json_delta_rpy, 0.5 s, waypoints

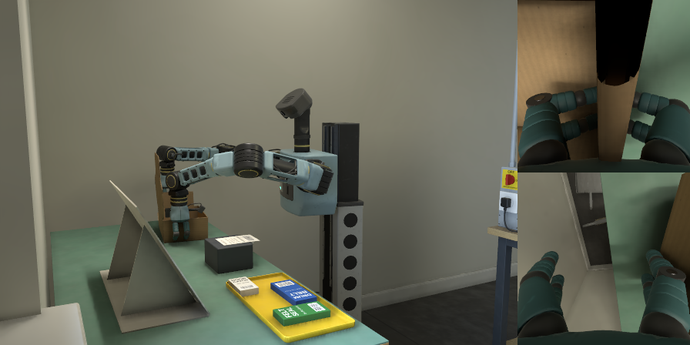R 566 -264 63, 0 -9 -100, -7 99 -9, 112, tips 18 -66 131, 19 63 132, -19 63 132, -19 -66 131. L 535 106 0, 0 -2 -100, -8 100 -2, 3, tips 19 13 107, 19 -6 107, -19 -6 107, -19 13 107. Base. Camera 590 1737 456, -20 -97 -13, -98 21 -1

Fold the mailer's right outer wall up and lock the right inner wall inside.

{"right": {"position": {"x": -3.7, "y": 56.3, "z": 32.8}, "rotation": {"roll": 1.9, "pitch": 0.1, "yaw": 0.0}, "thumb": {"thumb_x": 0.2, "thumb_y": 0.7, "thumb_z": 0.0}, "index": {"index_x": 0.0, "index_y": 7.4, "index_z": -3.2}, "middle": {"middle_x": 0.0, "middle_y": 6.1, "middle_z": -2.6}, "ring": {"ring_x": 0.0, "ring_y": 0.4, "ring_z": -0.3}}, "left": {"position": {"x": 0.0, "y": -0.3, "z": -5.7}, "rotation": {"roll": 0.2, "pitch": 0.4, "yaw": -0.1}, "grip": 0.00, "thumb": {"thumb_x": 0.0, "thumb_y": -13.1, "thumb_z": -11.8}, "index": {"index_x": 0.0, "index_y": 17.1, "index_z": -19.0}, "middle": {"middle_x": 0.0, "middle_y": 16.8, "middle_z": -18.0}, "ring": {"ring_x": 0.0, "ring_y": -19.1, "ring_z": -18.1}}}
